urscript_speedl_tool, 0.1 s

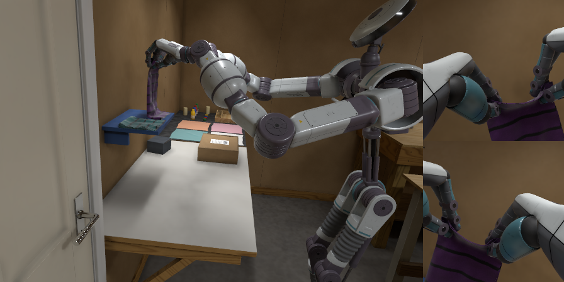R -234 112 1415, -69 64 -33, -69 -72 5, 0, tips 20 48 154, 30 62 155, 6 61 155. L -246 105 1313, -64 65 41, 70 72 -5, 0, tips 21 -46 153, 31 -61 154, 6 -59 154. Base. Camera 1509, 2 32 95, 100 -7 0

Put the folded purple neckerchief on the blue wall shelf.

speedl(in_tool([-0.008, 0.007, 0.021, 0.00, 0.00, 0.00]), a=5) # right
rq_move(255) # right
set_thumb([0.000, 0.000, 0.000]) # right
set_index([0.000, 0.000, 0.000]) # right
set_middle([0.000, 0.000, 0.000]) # right
speedl(in_tool([-0.008, -0.008, 0.021, 0.08, 0.00, 0.03]), a=5) # left
rq_move(255) # left
set_thumb([0.000, 0.000, 0.000]) # left
set_index([0.000, 0.000, 0.000]) # left
set_middle([0.000, 0.000, 0.000]) # left
set_base([0.000, 0.000, 0.00])
